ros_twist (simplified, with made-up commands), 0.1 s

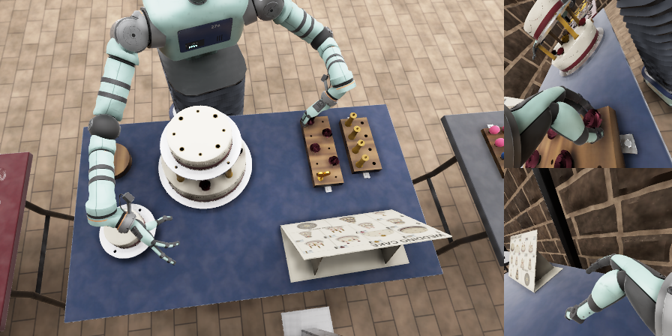R 703 -307 164, 4 86 -51, 100 -4 0, 81, tips 13 -1 104, 18 79 105, 3 128 86. L 442 303 47, 0 0 -100, -26 97 0, 30, tips 13 -17 104, 18 -59 106, 3 -60 105. Base. Camera 960 -204 1117, -35 19 -92, 37 93 5

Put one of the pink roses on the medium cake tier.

right_twist: {linear: {x: 0.000, y: 0.000, z: 0.000}, angular: {x: 0.00, y: 0.00, z: 0.00}}
right_gripper: {position: 0.081}
right_thumb: {thumb_x: 0.000, thumb_y: 0.000, thumb_z: 0.000}
right_index: {index_x: 0.000, index_y: 0.000, index_z: 0.000}
right_middle: {middle_x: 0.000, middle_y: 0.000, middle_z: 0.000}
left_twist: {linear: {x: 0.000, y: 0.000, z: 0.000}, angular: {x: 0.00, y: 0.00, z: 0.00}}
left_gripper: {position: 0.015}
left_thumb: {thumb_x: 0.000, thumb_y: 0.000, thumb_z: 0.000}
left_index: {index_x: 0.000, index_y: 0.000, index_z: 0.000}
left_middle: {middle_x: 0.000, middle_y: 0.000, middle_z: 0.000}
cmd_vel: {linear: {x: 0.000, y: 0.000}, angular: {z: 0.00}}
